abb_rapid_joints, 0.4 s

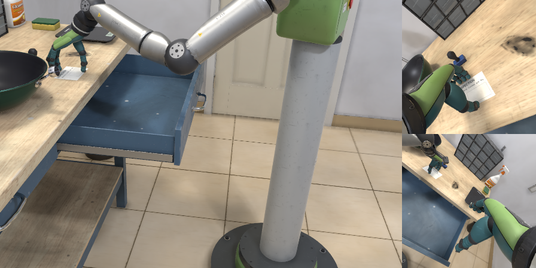R joints 75 24 -62 112 53 -94 51, 514 0 1109, 0 0 -100, 91 41 0, 96, tips 15 -12 123, 21 106 124, 4 106 125, -13 107 122, -28 104 102. L joints 42 31 -23 73 22 -76 30, 678 367 897, -6 -2 -100, -94 -34 6, 65, tips 15 -7 124, 21 -87 125, 4 -88 125, -13 -87 122, -28 -88 109. Camera -247 1387 1421, 36 -80 -49, -90 -44 5
T_ROB_R: MoveAbsJ [74.9,23.9,-61.5,111.5,53.5,-93.5,50.7], vmax, fine, tool0;
T_ROB_R: g_MoveTo 96.0;
T_ROB_R: Set_thumb [14.9,-12.0,123.1];
T_ROB_R: Set_index [21.1,105.6,124.2];
T_ROB_R: Set_middle [3.9,106.3,125.3];
T_ROB_R: Set_ring [-12.6,106.7,121.6];
T_ROB_R: Set_little [-28.2,104.3,102.2];
T_ROB_L: MoveAbsJ [41.9,30.5,-22.8,73.3,22.4,-76.4,30.2], vmax, fine, tool0;
T_ROB_L: g_MoveTo 65.2;
T_ROB_L: Set_thumb [15.2,-7.2,124.1];
T_ROB_L: Set_index [20.7,-87.1,125.1];
T_ROB_L: Set_middle [3.7,-87.7,124.8];
T_ROB_L: Set_ring [-12.7,-86.6,121.6];
T_ROB_L: Set_little [-27.7,-88.4,109.1];

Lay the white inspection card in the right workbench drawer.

T_ROB_R: MoveAbsJ [74.9,23.9,-61.5,111.4,53.4,-93.5,50.7], vmax, fine, tool0;
T_ROB_L: MoveAbsJ [32.7,33.9,-21.4,88.8,22.5,-82.2,36.0], vmax, fine, tool0;
T_ROB_L: g_MoveTo 64.3;
T_ROB_L: Set_thumb [15.4,-7.1,124.0];
T_ROB_L: Set_index [21.7,-85.7,126.0];
T_ROB_L: Set_middle [3.6,-86.6,125.3];
T_ROB_L: Set_little [-27.7,-88.0,109.3];
